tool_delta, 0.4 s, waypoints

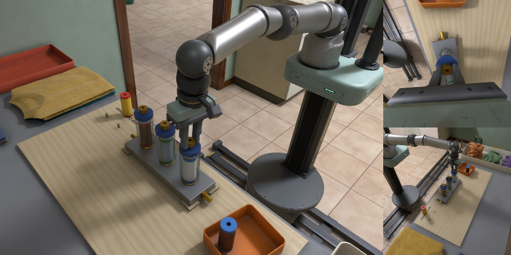R 3 502 570, -3 100 -1, -80 -3 -59, 25. Base. Camera 688, 1 63 78, 100 -1 0

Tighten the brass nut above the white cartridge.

R500501500500501599491 B500500500
